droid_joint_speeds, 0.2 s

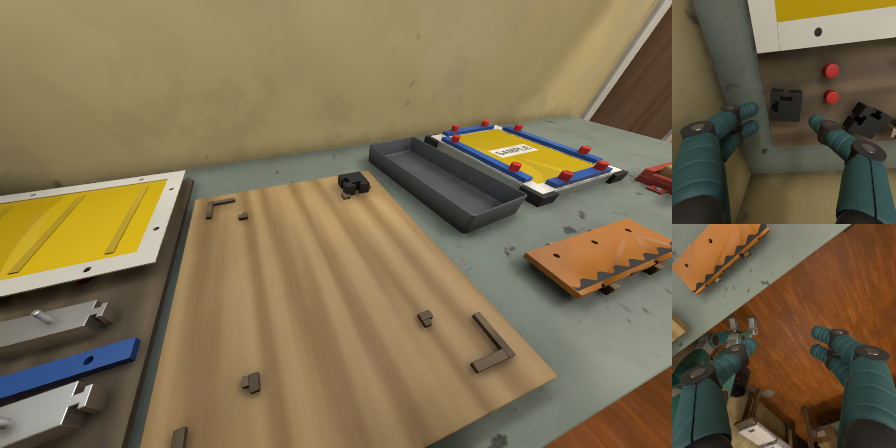R joints 98 108 -95 119 -77 78 -62, 333 -432 200, -1 0 -100, 1 -100 0, 59, tips 0 -39 146, 12 38 147, -12 38 147. L joints 36 100 -61 67 115 -63 -4, 317 705 72, 3 1 -100, -93 -37 -3, 56, tips 0 37 145, 12 -36 147, -12 -36 147. Torso joints 484. Base. Head 12 41. Camera 191 17 247, 74 15 -66, 20 -98 0

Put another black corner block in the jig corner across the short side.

[0.00, 0.00, 0.00, 0.00, 0.00, 0.00, 0.00, 0.52, 0.000, 0.000, 0.000, 0.000, 0.000, 0.000, 0.000, 0.000, 0.000, -0.03, -0.05, -0.01, -0.03, -0.01, 0.05, 0.00, 0.56, 0.000, 0.000, 0.000, 0.000, 0.000, 0.000, 0.000, 0.000, 0.000, 0.000, 0.000, 0.000, 0.00, 0.00, 0.00]
